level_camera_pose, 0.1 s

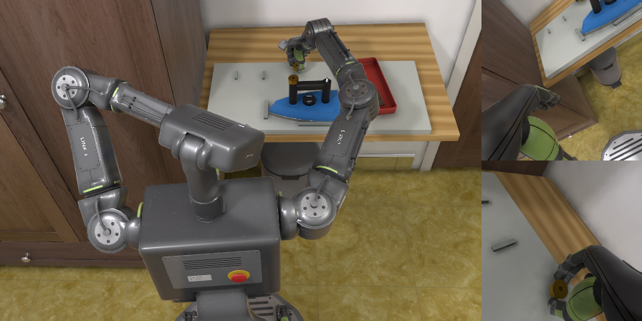R 110 1035 1257, 0 100 0, -36 0 93, 27, tips 15 25 124, 24 67 125, 6 67 126, -10 41 66, -22 39 59. L -127 942 779, 0 99 -12, 4 -12 -99, 96, tips 15 12 123, 21 -106 124, 4 -106 125, -13 -107 122, -28 -104 102. Base. Camera 1074, -5 77 64, 100 7 0
R528759564500600500464500593027t500500500i500500500m500500500r500500500l500500500 L468735445500599488504488401096t500500500i500500500m500500500r500500500l500500500 B500500500

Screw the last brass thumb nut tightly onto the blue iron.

R528759564500600500464500593019t500502500i500495500m500496500
